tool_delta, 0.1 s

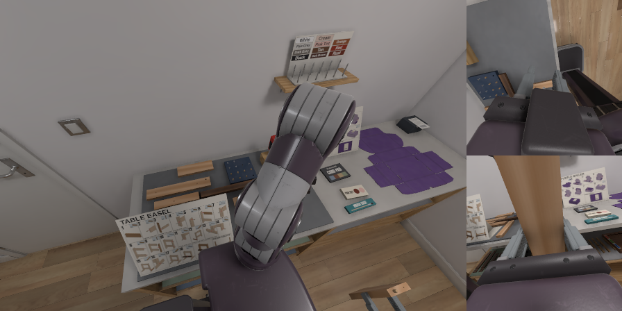R 477 754 33, -26 -1 96, 96 1 26, 70. L 250 612 331, 19 98 -5, -13 -2 -99, 38. Base. Head 75 50. Camera 933, 0 76 64, 100 0 0

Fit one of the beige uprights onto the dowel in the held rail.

R500500500500500500490 L453477508501497496502 B500500500 E499500
